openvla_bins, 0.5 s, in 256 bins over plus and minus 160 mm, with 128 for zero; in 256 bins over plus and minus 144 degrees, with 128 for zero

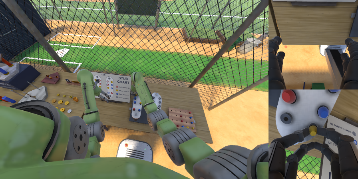R 14 31 859, -3 46 89, -96 22 -15, 10, tips 18 -13 143, 18 13 143, -18 6 145, -18 -3 145. L -281 69 718, 0 57 82, 98 15 -10, 126, tips 18 74 147, 18 -74 147, -18 -74 147, -18 74 147. Base. Camera 917, 0 -57 -82

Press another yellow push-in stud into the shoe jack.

127 123 121 128 128 128 0 128 128 128 128 128 127 128 128 128 128 128 128 128 128 128 128 128 128 255 128 128 128 128 128 128 128 128 128 128 128 128 128 128 128
